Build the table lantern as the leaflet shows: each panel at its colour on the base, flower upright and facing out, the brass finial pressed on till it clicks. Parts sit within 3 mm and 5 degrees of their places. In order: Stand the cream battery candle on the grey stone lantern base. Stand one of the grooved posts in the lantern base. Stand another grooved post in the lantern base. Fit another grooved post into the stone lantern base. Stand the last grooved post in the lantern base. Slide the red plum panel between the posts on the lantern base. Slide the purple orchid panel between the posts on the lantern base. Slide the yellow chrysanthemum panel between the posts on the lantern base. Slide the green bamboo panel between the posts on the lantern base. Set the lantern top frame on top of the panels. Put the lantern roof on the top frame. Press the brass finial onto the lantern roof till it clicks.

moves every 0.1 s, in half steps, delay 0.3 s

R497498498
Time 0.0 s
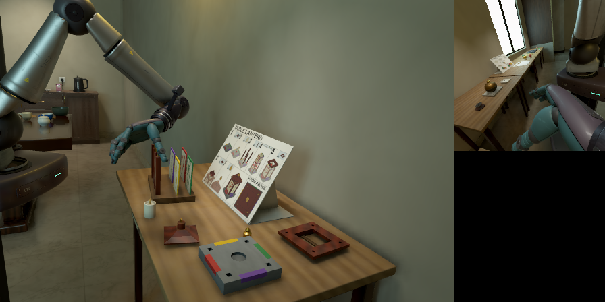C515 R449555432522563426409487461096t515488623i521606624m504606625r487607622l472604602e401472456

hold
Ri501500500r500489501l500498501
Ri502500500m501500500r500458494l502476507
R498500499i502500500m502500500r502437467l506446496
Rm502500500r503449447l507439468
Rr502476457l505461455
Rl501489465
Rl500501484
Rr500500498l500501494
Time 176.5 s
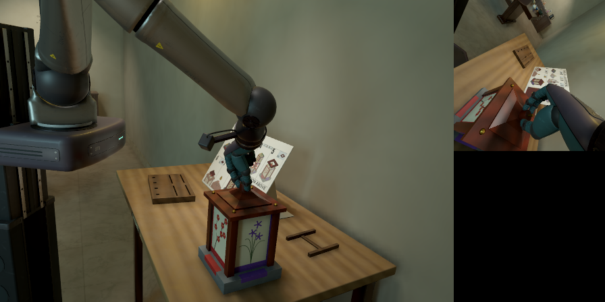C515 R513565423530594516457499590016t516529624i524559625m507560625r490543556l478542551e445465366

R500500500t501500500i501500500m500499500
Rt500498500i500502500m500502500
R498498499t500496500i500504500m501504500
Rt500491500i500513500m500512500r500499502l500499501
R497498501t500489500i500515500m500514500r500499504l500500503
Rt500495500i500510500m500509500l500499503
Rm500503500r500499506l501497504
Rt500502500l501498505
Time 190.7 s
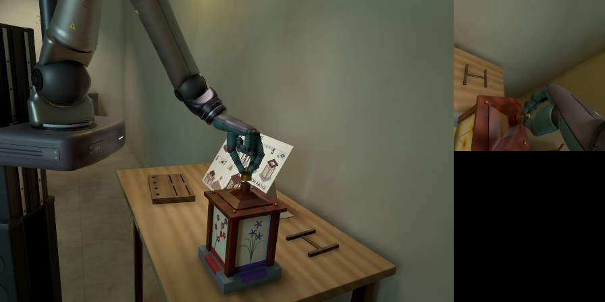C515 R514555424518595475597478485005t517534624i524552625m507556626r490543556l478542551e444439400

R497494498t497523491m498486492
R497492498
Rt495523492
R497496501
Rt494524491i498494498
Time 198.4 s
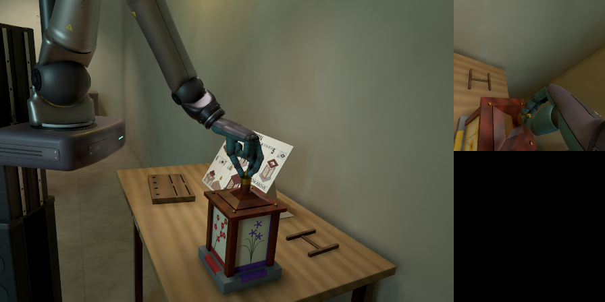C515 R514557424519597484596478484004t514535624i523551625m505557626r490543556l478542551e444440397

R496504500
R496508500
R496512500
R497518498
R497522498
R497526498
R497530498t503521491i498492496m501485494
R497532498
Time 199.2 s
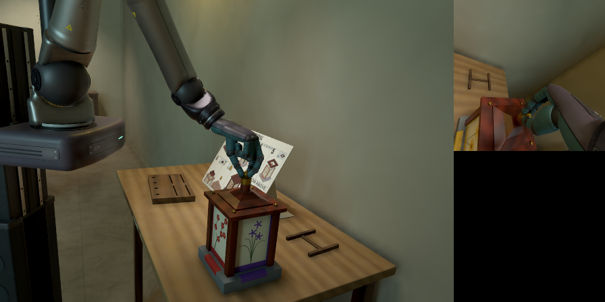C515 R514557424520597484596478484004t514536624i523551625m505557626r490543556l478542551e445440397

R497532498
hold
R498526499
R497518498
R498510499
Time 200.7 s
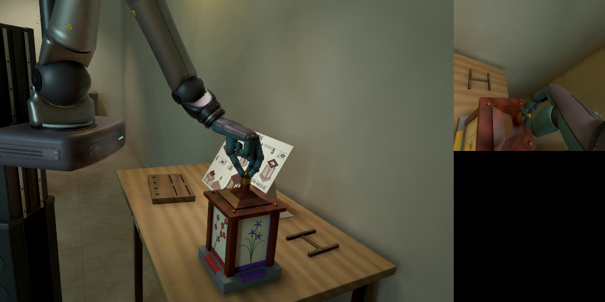C515 R514557424519597484596478484004t515535624i523550624m508558627r490543556l478542551e443439398

R496502502
R496504502
R497504501
hold
hold
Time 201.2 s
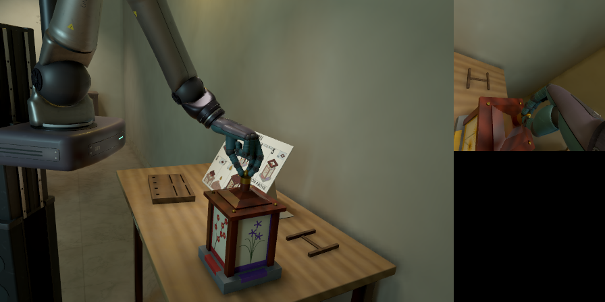C515 R514557424519596482596478483004t515535624i523550624m508558627r490543556l478542551e444439399

hold
R498498499t501517494i498495498m498488494
Rt500506498i499498499m499496498
R498496499t500499500i500501500m500501500
Rt500497500i501503500m501503500
R498486499t500495500i501505500m501505500
R497476501t500483500i502520500m500517498r500498504l501498502
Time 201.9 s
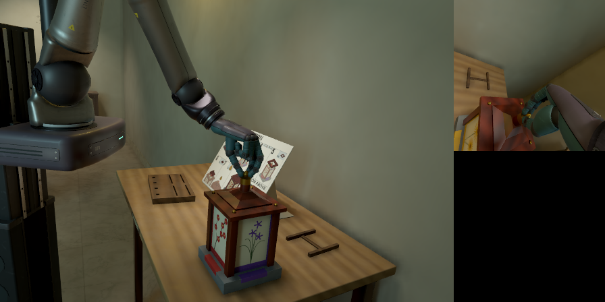C515 R514557424520596481596477483005t515534624i523550624m507559627r490543556l478542551e445440399

R496456500t500474500i501530501m499525498r500499504l501497503e454468521
R488440500t501481500i500527501m499519498r500498507l500499504e431456535
R462424500t500491500i499515500l500499503e392440560
R431416502i499505500r500500504e353430593
R405420505m499500500r500500502l500500502
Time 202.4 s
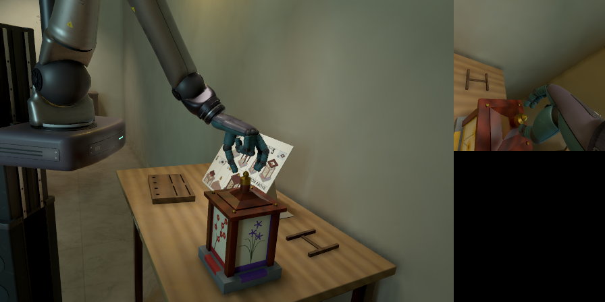C515 R514553424519596481596477483049t515514624i525575625m507580626r490541559l479539553e442437401

R394434505r500500502l501500502
R404450504r500500502
R421464503r500500502l501500502
R448476501
R471488498l500500502
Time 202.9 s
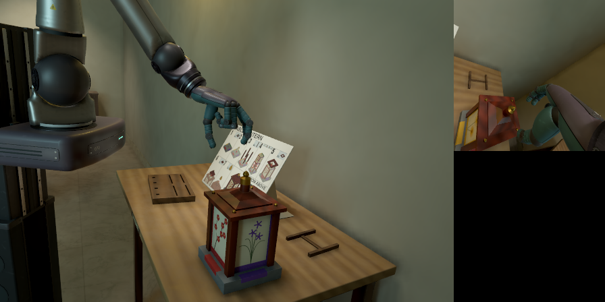C515 R500539425520596481596477484060t515509624i524584625m506585625r490541565l478539557e415425418

hold
hold
hold
hold
hold
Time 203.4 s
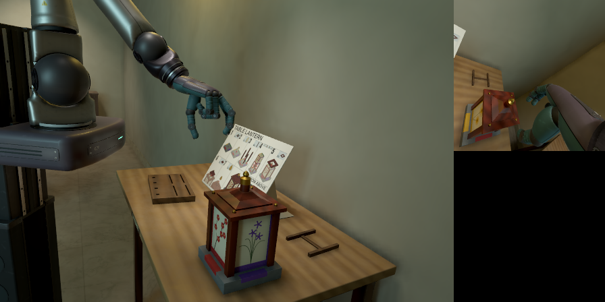C515 R491535425519596481596477483060t515509624i524584625m506585625r490541566l479539560e396425437

hold
hold
R500500496
hold
hold
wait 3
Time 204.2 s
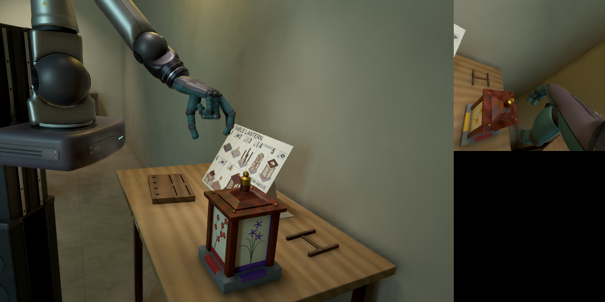C515 R491535425519596481596478483060t515509624i524584625m506585625r490541566l479539560e396425437

hold
hold
hold
hold
hold
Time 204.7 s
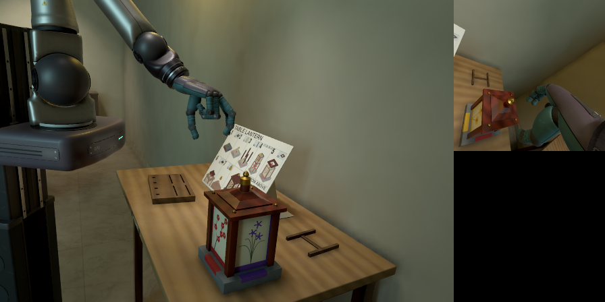C515 R492535425519596481596478483060t515509624i524584625m506585625r490541566l479539560e396425437

hold
hold
hold
hold
hold
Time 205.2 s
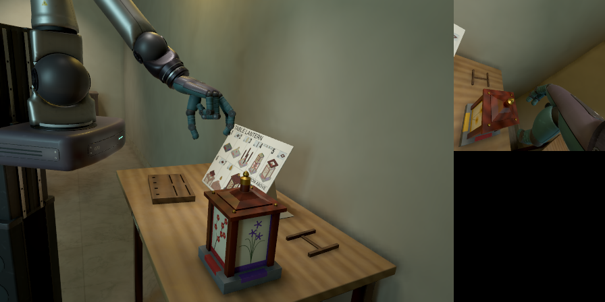C515 R491535425519596481596478483060t515509624i524584625m506585625r490541566l479539560e396425437

done
